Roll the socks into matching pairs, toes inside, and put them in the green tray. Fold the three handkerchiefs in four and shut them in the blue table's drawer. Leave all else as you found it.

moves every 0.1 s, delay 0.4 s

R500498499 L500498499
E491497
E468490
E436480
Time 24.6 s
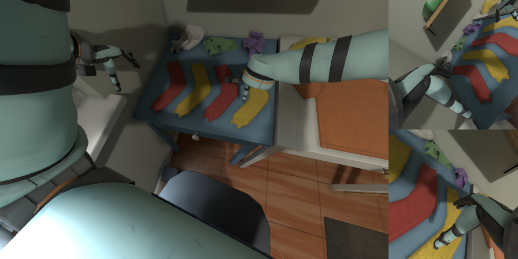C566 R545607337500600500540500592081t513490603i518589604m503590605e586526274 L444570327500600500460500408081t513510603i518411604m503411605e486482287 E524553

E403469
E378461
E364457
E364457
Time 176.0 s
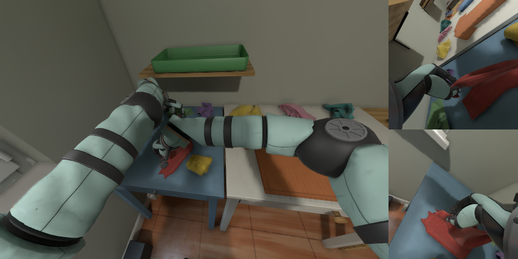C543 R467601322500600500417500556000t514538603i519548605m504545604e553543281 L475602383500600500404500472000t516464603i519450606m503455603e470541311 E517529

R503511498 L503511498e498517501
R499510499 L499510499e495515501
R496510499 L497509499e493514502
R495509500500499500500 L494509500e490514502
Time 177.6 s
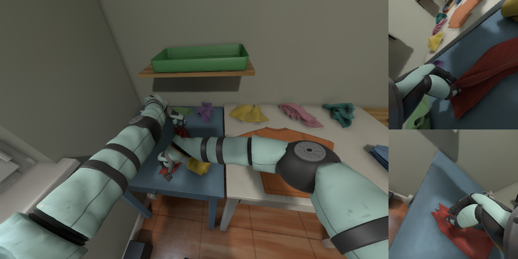C543 R465621323501600500417501556000t514538603i519548605m504545604e549555281 L474621385500600499404500472000t516464603i519450606m503455603e464559312 E517529

R501499499
hold
hold
hold
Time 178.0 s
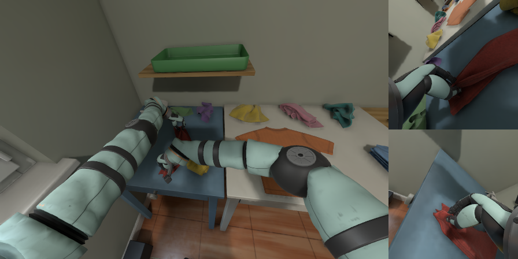C543 R464624323501600500417500555000t514538603i519548605m504545604e547557280 L472625385500600500404500472000t516464603i519450606m503455603e460561312 E517529

R501498498 L501497496
L501496495
hold
hold
hold
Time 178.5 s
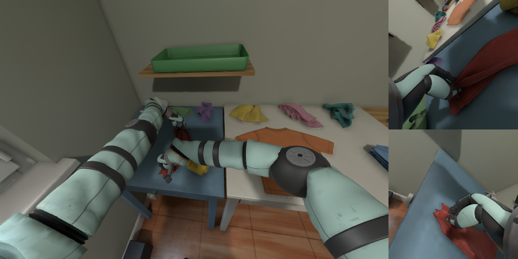C543 R464624323501600500417500555000t514538603i519548605m504545604e547558280 L472625385500600500404500472000t515464603i519450606m503455603e461561312 E517529

hold
L500498497
Rt502522488i497483492m500493496 Lt501476487i498521490m501506497
Rt500510495i498490496m500497498 Lt499488495i498513495m501502499
Rt499494501i498501500m500505501 Lt498504500i499502498m501495501
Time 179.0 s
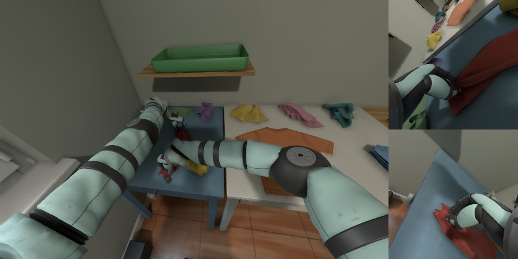C543 R464624323501600500417500555000t514538603i519548605m504545604e547558280 L473624385500600500404500472000t515464603i519450606m503455603e462561312 E517529

Rt499489501i498504500m500506501 Lt498509501i501499499m501493501
Rt499488502m500507502 Lt498510501m501493501
Rt499490502m500504501 Lt498508501m500496501
Rt500496500m500501500 Lt499503501m500499501
Lt500501500i500498500m500499500
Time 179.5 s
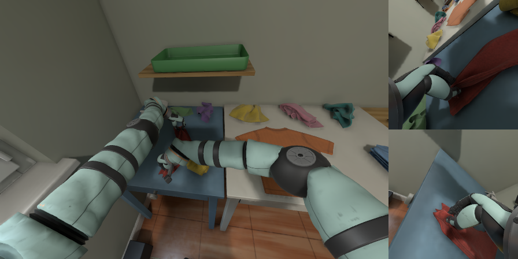C543 R464624323501600500417500555003t513534603i518549605m504549605e547558280 L473625385500600500404500472004t514467604i517450605m503451604e461561312 E517529

Rt500498500i500503501m500503500 Lt500502500i500496501m500498500
hold
Ri500503500 Li500498500
Rt500501500i500500499m500501500 Lt501500500
Rt500496500i500504500m500504500 Lt500504500i500496500m500496500
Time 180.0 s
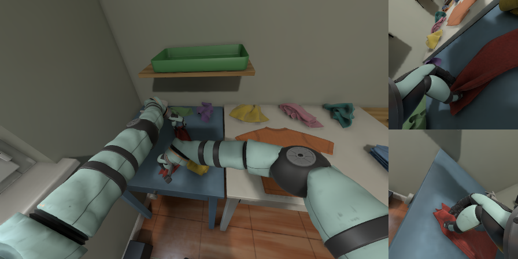C543 R464624323501600500417500555014t513526604i517552605m504552605e547558280 L473624385500600500404500472014t512474605i518449605m504448605e461561312 E517529

hold
hold
hold
Lm500499500
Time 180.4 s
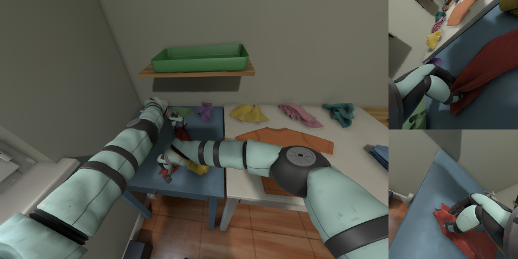C543 R464624323501600500417500555019t513524605i518555605m504555605e547558280 L473624385500600500404500472019t513476605i518445605m504445605e461561312 E517529

Rt500501500i500499500m500499500 Li500501500m499500500
Rt500496500i500504500m500504500 Lt500504500i500496500m500496500
hold
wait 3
Rt500501500i500499500m500499500 Lt501500500i500501500
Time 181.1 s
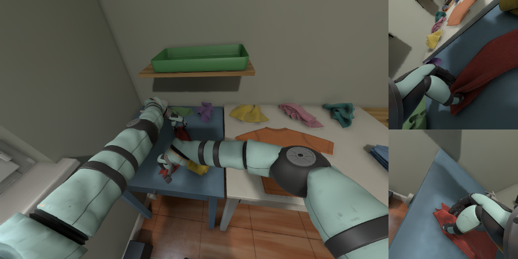C543 R464624323501600500417500555026t512520605i518558606m504559606e547558280 L473624385500600500404500472026t512480605i518442606m503441605e461561312 E517529

Rt501497500i500503500m500503500 Lt501504500i500497500m500496500
hold
Lt500503500m500497500
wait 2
Rm500499500
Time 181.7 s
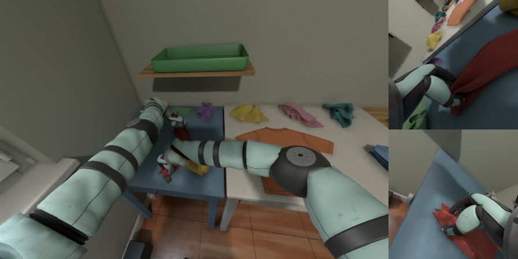C543 R464624323501600500417500555037t513515605i518564606m503564606e547558280 L473624385500600500404500472038t513486605i518436606m504435605e461561312 E517529

Rt500498500i500502500m500502500 Lt500503500i500497500m500497500
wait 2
Rt499500500i500500499m500500499 Lt500501500i500500499m500501500
Rt500499500i500501500m500501500 Lt500503500i500498500m500498500
Ri500501500m500501500 L500497497
Lt500502500
hold
R501493498500502501500 L500492497t500501500i500498500m500498500
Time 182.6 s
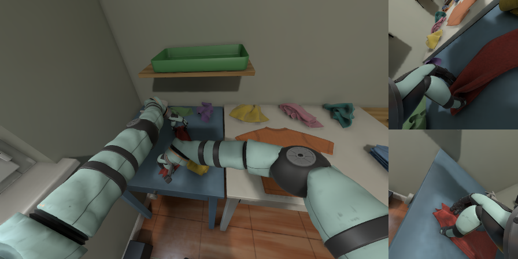C543 R464624323501600500417500555043t513512605i518567605m503567605e547558280 L473624385500600500404500472046t513490605i518432605m504432605e461561312 E517529

R501487497500504501500 L499483496i500499500m500499500
R502482496500506500500 L498476495t500502500i500498500m500498500
R503479496500508500500 L498472494
R505480497500510500500 L498474493500501500500e505482499
R508483497500512500500 L499479491500503500500e503484500
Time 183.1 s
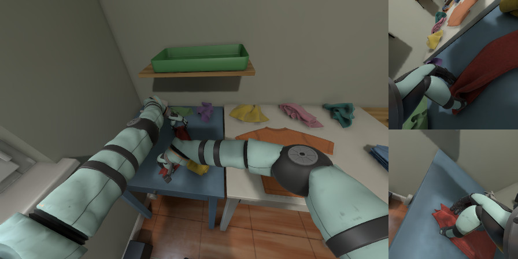C543 R464622323500600500418500558044t513511605i518567605m503568605e548556280 L472621385500600500404500472050t513492605i518430606m503429605e463559312 E517529

R512485496500514500500 L500481487500507500500e505487499
R517486495500516500500m500499500 L500482482500510501500e508491499
R522486495500518500500 L501483480500513501500e508493497
R524487495500519499500i500499500 L501484478500515500500
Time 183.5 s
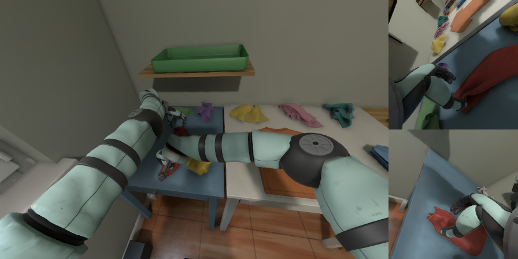C543 R466614322500600500428500570044t513511605i518567605m503568605e550549281 L471612383500600500403500474052t513493605i518429606m503428605e468550312 E517529

R522489495500518499500 L501486478499515500500
R520491495500516500500 L500488480499514500500e504499499
R517493496500512500500 L500490485499512500500e503502498
R512495497499508499500 L501493489499509501500
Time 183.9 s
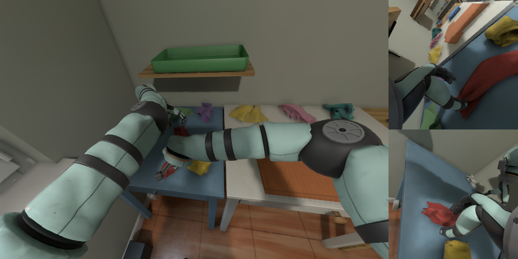C543 R475609321500600500449499586044t513511605i518567605m503567605e555541281 L471605375500600501400500492052t513493605i518428606m503428605e473545310 E517529

R507496498499505499500 L501496493499505501500
R503497498 L500497496500502500500
hold
hold
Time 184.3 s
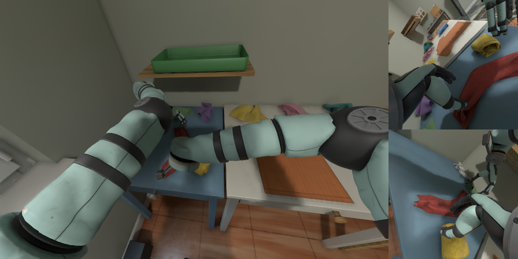C543 R482606320500600500467500594043t513511605i518567605m503567605e559537281 L471601369500600500400500510052t513493605i518428606m503428605e476543309 E517529

hold
hold
hold
L500499499
hold
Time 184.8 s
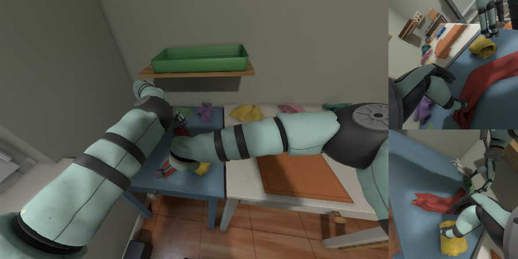C543 R483606319500600500468500595043t513511605i518567605m503567605e559536281 L471601368500600500401500512052t513493605i518428606m503428605e476542308 E517529

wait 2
R502499499501502500500 L501498498500501500500
R504499498501505500500t500501500 L502498497500502500500
R507499498500507500500 L503498495500503500500
R509499497500510500500 L504499494500504500500
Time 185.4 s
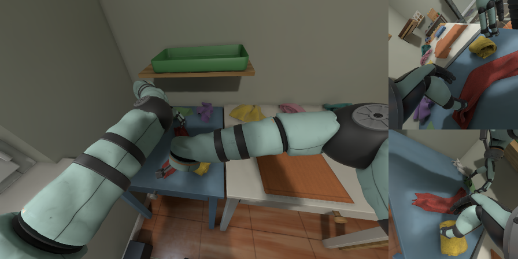C543 R483606319500600500468500595043t513511605i518567605m503567605e559536281 L471601368500600500401500512052t513493605i518428606m503428605e476543309 E517529

R512500496500513500500 L505500493500505500500
R513500497500516500500t500501500i500499500m500499500 L505500492500507500500
R515500497500517500500e500501500 L505499492500507500500
R516500496500518500500e500501500 L505499491500507500500
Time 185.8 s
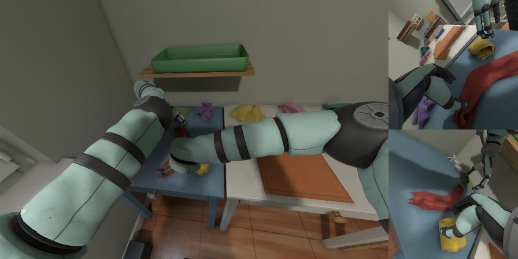C543 R485606319500600500479500598043t513512605i518567605m503567605e559535281 L472601367500600500401500516052t513493605i518428606m503428605e476542308 E517529

R516500496500519500500e498500500 L506500491500508500500
R516501496500519500500 L506501491500508500500
R515501496500517499500 L505500491500507500500
R513500497500516499500 L505500492500507500500
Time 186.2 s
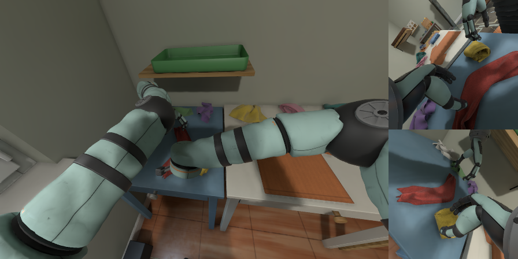C543 R492607318500600500505500600041t513512605i518566605m503566605e559535281 L474602365500600500404500526052t513493605i518428606m503428605e478542308 E517529

R512500497500514500500 L504499493500506501500
R510500497500512500500 L504499494500505501500
R507499497500508500500 L503499495500504500500
R505498498500505499500 L502498496
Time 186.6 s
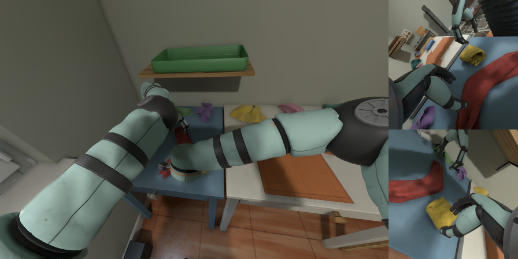C543 R498608317500600500531500595041t513513605i518566605m503566605e558533280 L476603361500600500407500537052t513493605i518428606m503428605e479541307 E517529

hold
R501499499500501500500
hold
hold
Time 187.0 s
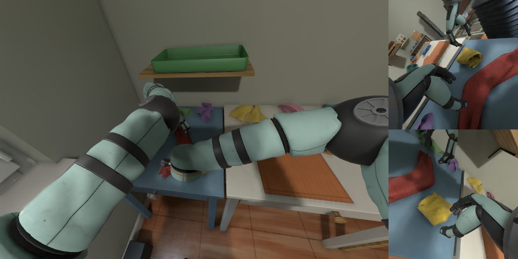C543 R501609316500600500544500590041t513513605i518566605m503566605e557533280 L477604360500600500410500543052t513493605i518428606m503428605e480541306 E517529

B500501501
B501510510
B502525526
B503538540
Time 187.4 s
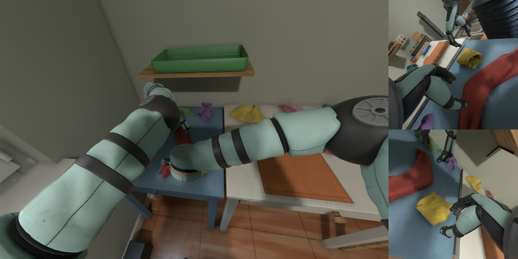C543 R502609316500600500545500589041t513513605i518566605m503566605e557533280 L477604360500600500409500543052t513493605i518428606m503428605e480541306 E517529

B503545547
B503543545
B503532535
L507495495 B502516518
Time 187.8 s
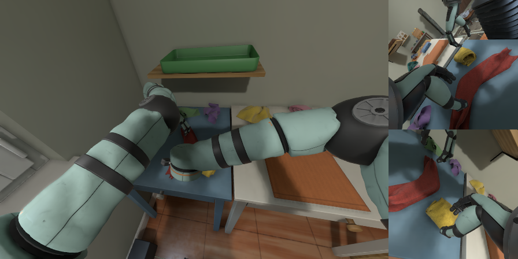C543 R500609317499600500545500590041t513513605i518566605m503566605e554533281 L476603360499600500409499542052t513493605i518428606m503428605e477541307 E517529

hold
hold
hold
hold
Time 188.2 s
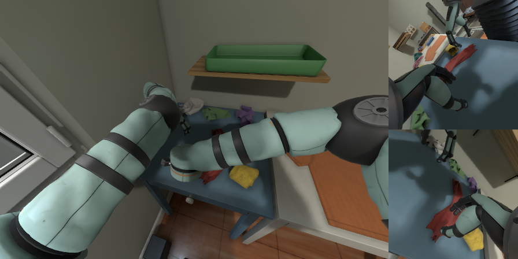C543 R503609316501600500545500589041t513513605i518566605m503566605e561533279 L479604359501600499410501543053t513493605i518428606m503428605e484541305 E517529

hold
R499498499
hold
hold
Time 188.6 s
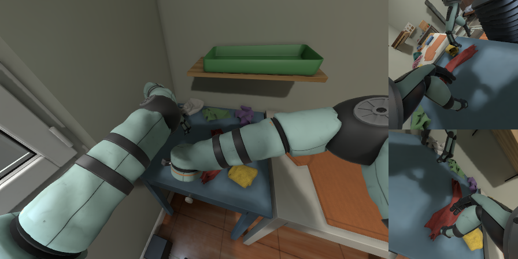C543 R501609317500600500545500589041t513513605i518566605m503566605e556533281 L477604360499600500409500542053t513493605i518428606m503428605e479541307 E517529

hold
R501502498501503499500
R502505496502507499500
R503509494503512499500
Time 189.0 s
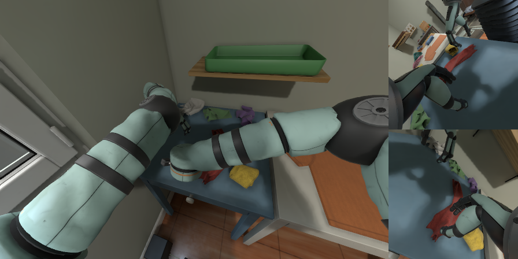C543 R501609316500600500545500589041t513513605i518566605m503566605e557533281 L478604360500600500409500542053t513493605i518428606m503428605e480541306 E517529

R504513493504515498500
R504514493504514497500
R504515493503513497500
R502514495502509498500
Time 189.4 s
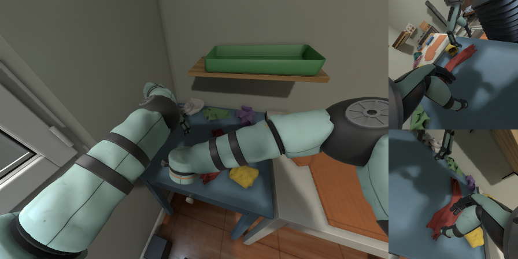C543 R502611315501600502554497584041t513513605i518566605m503566605e554534281 L478604360500600500409500542053t513493605i518428606m503428605e480541306 E517529

R501512497
R501510498500501500500
R501509499
R501508499
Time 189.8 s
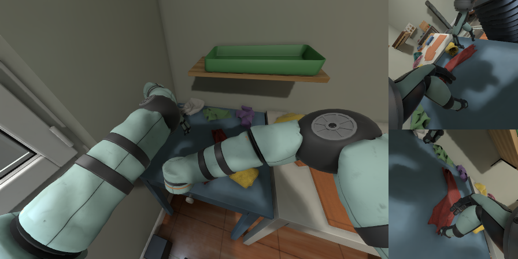C543 R504619313506600506568491573041t513513605i518566605m503566605e548539281 L478604360500600500409500542053t513493605i518428606m503428605e480541306 E517529

R501507499
R500505499
R500504499
R501504499
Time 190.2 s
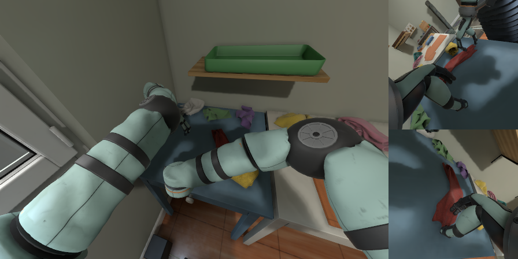C543 R504623313506600506569491572041t513513605i518566605m503566605e546542281 L478604360500600500409500542053t513493605i518428606m503428605e480541306 E517529

R501503499
hold
hold
hold
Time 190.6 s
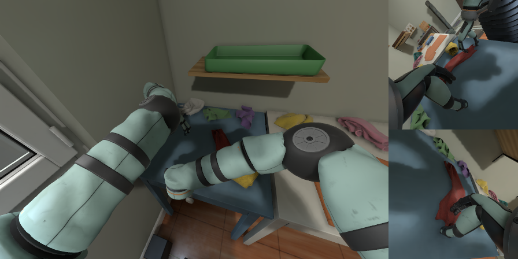C543 R504626313506600506569491572041t513513605i518566605m503566605e546544281 L478604360500600500409500542053t513493605i518428606m503428605e480541307 E517529

Rt500504500i500497500m500498500
R502502499501500499500t501514498i500491499m500495499
R502502500t502525494i500484497m500491498
Rt503533489i499479494m500489497
Rt502526490i499481494m500489497
